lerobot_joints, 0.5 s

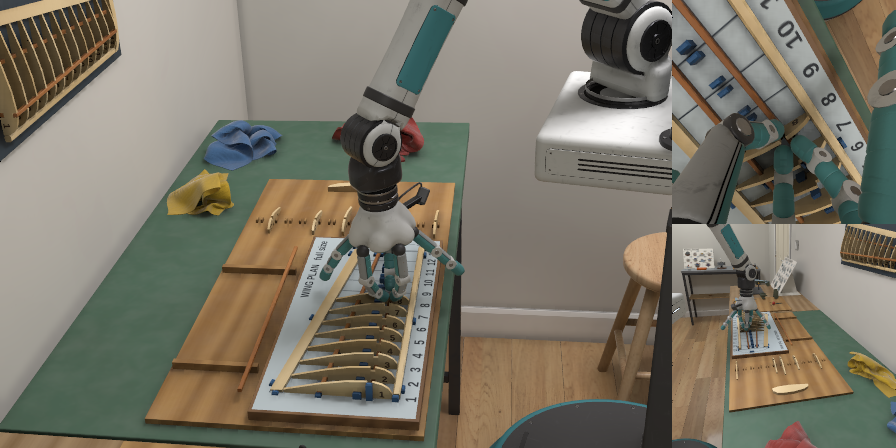R joints -52 37 109 3 38 -53, 349 389 53, -7 -4 -100, -23 97 -3, 12, tips 0 -14 147, 106 -34 135, 9 11 147, -9 11 147, -105 -34 135. Torso joints 717. Base. Camera -86 1622 840, 34 -82 -46, -93 -36 -5
{"j1.pos": -52.4, "j2.pos": 37.3, "j3.pos": 109.3, "j4.pos": 2.7, "j5.pos": 37.6, "j6.pos": -53.2, "grip.pos": 8, "thumb_x.pos": 0.0, "thumb_y.pos": -13.7, "thumb_z.pos": 146.6, "index_x.pos": 105.9, "index_y.pos": -34.2, "index_z.pos": 135.5, "middle_x.pos": 8.8, "middle_y.pos": 11.4, "middle_z.pos": 147.0, "ring_x.pos": -8.7, "ring_y.pos": 11.3, "ring_z.pos": 147.0, "little_x.pos": -105.0, "little_y.pos": -34.4, "little_z.pos": 135.4, "t1.pos": 717.5, "forward.pos": 0.0, "left.pos": 0.0, "turn_left.pos": 0.0}

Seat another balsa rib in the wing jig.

{"j1.pos": -52.5, "j2.pos": 35.2, "j3.pos": 109.5, "j4.pos": 2.6, "j5.pos": 39.5, "j6.pos": -53.0, "grip.pos": 8, "thumb_x.pos": 0.0, "thumb_y.pos": -12.7, "thumb_z.pos": 145.9, "index_x.pos": 112.7, "index_y.pos": -36.8, "index_z.pos": 128.9, "middle_x.pos": 8.6, "middle_y.pos": 11.4, "middle_z.pos": 147.2, "ring_x.pos": -8.5, "ring_y.pos": 11.3, "ring_z.pos": 147.0, "little_x.pos": -112.5, "little_y.pos": -37.0, "little_z.pos": 129.3, "t1.pos": 717.5, "forward.pos": -0.1, "left.pos": 0.0, "turn_left.pos": 0.0}
